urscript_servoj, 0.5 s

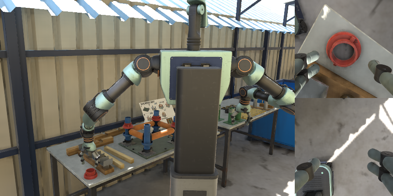R joints -14 57 122 47 -79 117, 420 -388 319, 30 0 -96, 0 -100 0, 73, tips 0 -46 145, 12 45 147, -12 45 147. L joints -18 48 67 56 -58 -125, 268 584 85, 0 0 -100, 26 96 0, 76, tips 0 47 146, 12 -46 147, -12 -46 147. Torso joints 873. Base. Camera -1142 191 827, 98 2 -22, 2 -100 1
servoj([-0.2512, 0.9930, 2.1278, 0.8145, -1.3709, 2.0405]) # right
rq_move(107) # right
set_thumb([0.000, -0.046, 0.145]) # right
set_index([0.012, 0.045, 0.147]) # right
set_middle([-0.012, 0.045, 0.147]) # right
servoj([-0.3125, 0.8297, 1.1761, 0.9781, -1.0124, -2.1791]) # left
rq_move(102) # left
set_thumb([0.000, 0.047, 0.146]) # left
set_index([0.012, -0.046, 0.147]) # left
set_middle([-0.012, -0.046, 0.147]) # left
set_torso([0.873])
set_base([0.000, 0.000, 0.0000])

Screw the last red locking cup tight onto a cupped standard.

servoj([-0.2523, 0.9942, 2.1284, 0.8148, -1.3699, 2.0416]) # right
set_thumb([0.000, -0.047, 0.146]) # right
set_index([0.012, 0.044, 0.147]) # right
servoj([-0.1543, 0.7030, 0.9244, 0.9039, -0.9518, -2.3055]) # left
rq_move(117) # left
set_thumb([0.000, 0.044, 0.146]) # left
set_index([0.012, -0.041, 0.147]) # left
set_middle([-0.012, -0.041, 0.147]) # left
set_base([0.000, 0.000, 0.0002])
